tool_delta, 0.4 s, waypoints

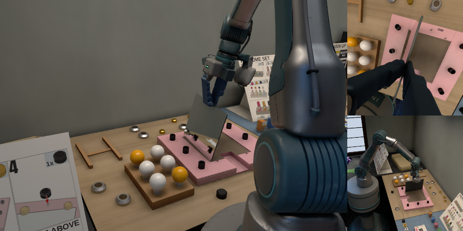R 136 328 868, -21 98 -4, 87 21 44, 3. Base. Camera 514, 1 39 92, 100 -4 0

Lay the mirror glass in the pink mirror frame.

R500499502500496500497
